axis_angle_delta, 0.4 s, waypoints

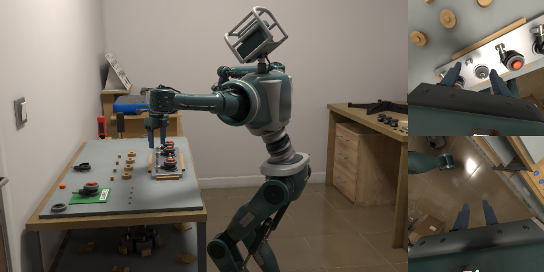R 360 -308 172, 0 0 -100, 100 1 0, 31. L 400 262 123, 2 -1 -100, -9 -100 1, 65. Base. Camera -632 1692 585, 47 -85 -24, -87 -49 -2

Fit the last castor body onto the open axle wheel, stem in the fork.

right position: 0.0 0.0 0.0
left position: 13.3 8.8 -1.8; rotation: 0.03 -0.35 0.94 19.5
base: 0.0 0.0 0.0
